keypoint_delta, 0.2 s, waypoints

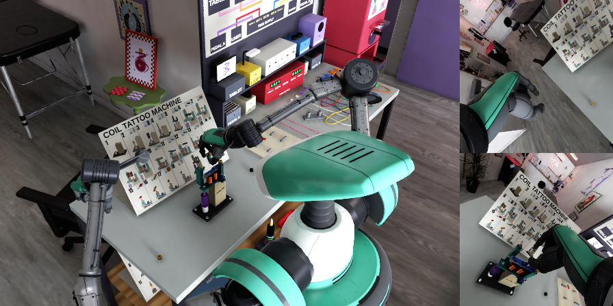R -68 843 971, -18 97 16, -73 -24 64, 11, tips 15 28 125, 15 66 126, 6 43 74, -10 40 66, -21 39 60. L -310 752 693, 0 100 -1, 61 0 -79, 10, tips 15 -30 124, 15 -66 126, 7 -44 74, -10 -40 66, -21 -39 60. Base. Camera 1950, 0 65 76, 100 0 0

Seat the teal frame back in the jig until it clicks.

R498511500496499503503501497t500500500i500500500m500500500r500500499l500500500 L500500500502500497497500504t500500500i501500500m500500500r500500500l500500500 B500500500
